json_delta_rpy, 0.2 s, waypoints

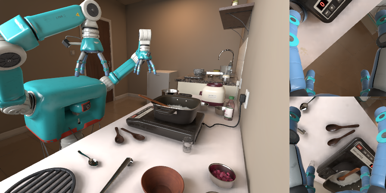R 409 -106 310, -1 0 -100, 0 100 0, 126, tips 0 -73 123, 72 0 123, 0 72 123, -72 0 123. L 416 277 283, -1 0 -100, 0 -100 0, 126, tips 0 73 123, 73 0 123, 0 -73 123, -73 0 123. Camera 875 -490 360, -50 83 -25, 86 51 0

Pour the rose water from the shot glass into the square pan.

{"right": {"position": {"x": -0.1, "y": 0.8, "z": -19.4}}, "left": {"position": {"x": -0.1, "y": 0.8, "z": -19.4}, "rotation": {"roll": -0.1, "pitch": 0.0, "yaw": 0.0}}}
